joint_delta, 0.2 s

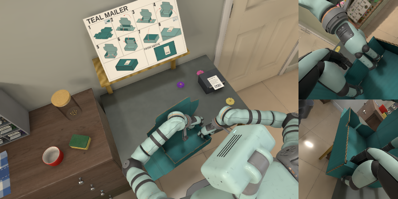R joints 43 52 -44 124 88 -77 10, 395 -96 785, -1 -3 -100, 22 98 -3, 5, tips 10 32 102, 18 46 104, 4 53 103. L joints 63 29 -50 105 86 -77 9, 452 -59 834, 7 -7 -99, -9 99 -8, 49, tips 13 -7 104, 19 -67 106, 3 -72 105. Torso joints 177. Base. Camera 41 224 1876, 54 -10 -84, -35 -93 -12

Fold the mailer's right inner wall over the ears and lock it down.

R498499499497498500499495t500503499i500499500m500501500 L501498497496499498499504t500501500i500492500m500500500 B500500500
